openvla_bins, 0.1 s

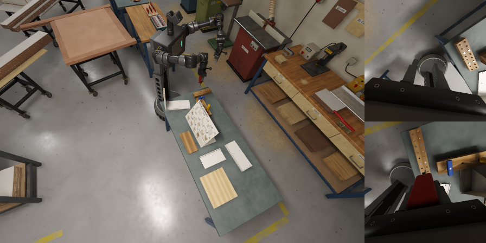R 213 -480 1698, -1 46 89, 39 82 -43, 42. L 411 -728 1847, -3 47 88, -43 79 -44, 35. Base. Camera 1575, 4 -48 -88

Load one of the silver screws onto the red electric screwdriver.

128 131 144 128 127 130 75 128 128 128 128 128 128 81 128 128 128
